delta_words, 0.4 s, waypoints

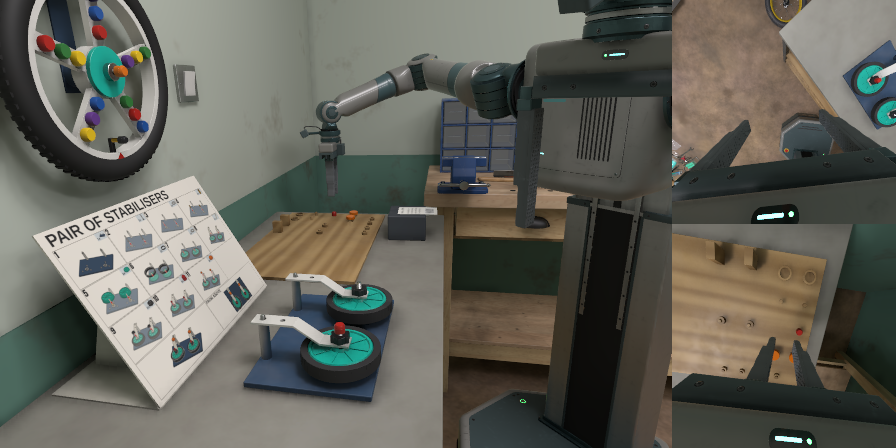R -25 336 1465, 0 100 -1, 23 1 97, 32. L 243 137 403, 0 100 0, -72 0 70, 128. Base. Camera 442, -1 29 96, 100 4 0

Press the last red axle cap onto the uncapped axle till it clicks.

R left 1 down 34 away 40 tipaway 1 L right 0 B500500500
